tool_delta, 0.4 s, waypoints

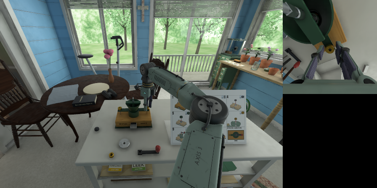R 36 427 583, 0 100 0, 44 0 90, 35. Base. Camera 551, 0 50 87, 100 0 0

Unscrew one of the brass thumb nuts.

R500500500500500500465
